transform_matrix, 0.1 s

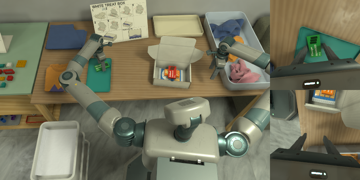R 618 -257 886, 0 0 -100, 100 -1 0, 76. L 668 503 782, 0 0 -100, -83 -56 0, 71. Base. Camera -260 169 1981, 53 5 -85, 11 -99 1
right matrix: 0.007 1.000 -0.002 0.618 1.000 -0.007 0.004 -0.257 0.004 -0.002 -1.000 0.886; gripper: 0.076
left matrix: 0.562 -0.827 0.002 0.668 -0.827 -0.562 -0.004 0.503 0.005 0.001 -1.000 0.782; gripper: 0.071
base: 0.000 0.000 0.000

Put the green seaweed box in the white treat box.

left matrix: 0.562 -0.827 0.002 0.667 -0.827 -0.562 -0.005 0.504 0.005 0.001 -1.000 0.780
